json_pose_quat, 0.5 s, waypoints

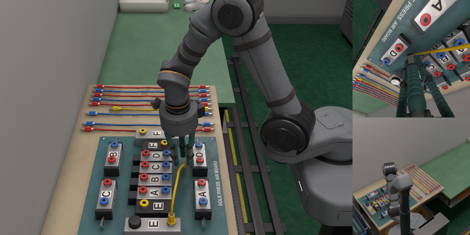R 435 -89 57, -8 -11 -99, 4 99 -12, 27. Base. Camera 460 806 853, 0 -81 -59, -100 0 1
{"arm": {"position": [0.435, -0.089, 0.057], "rotation": [0.039, -0.024, -0.997, 0.058], "gripper": 0.027}, "base": [0.000, 0.000, 0.000]}

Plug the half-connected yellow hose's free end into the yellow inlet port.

{"arm": {"position": [0.432, -0.097, 0.041], "rotation": [0.035, -0.024, -0.997, 0.058], "gripper": 0.000}}
